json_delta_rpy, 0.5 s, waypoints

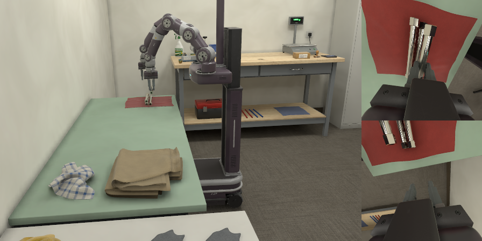R 479 -192 283, 1 0 -100, 100 4 1, 33. L 423 7 248, -1 0 -100, -100 -2 1, 18. Base. Camera 301 2228 759, -3 -95 -32, -100 4 -2

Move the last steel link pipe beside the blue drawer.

{"right": {"position": {"x": 0.1, "y": 0.0, "z": -0.1}}, "left": {"position": {"x": 5.7, "y": -3.4, "z": -31.6}, "rotation": {"roll": 0.4, "pitch": -0.3, "yaw": -0.5}, "grip": 0.10}, "base": {"forward": 0.0, "left": -0.2, "turn_left": 0.0}}
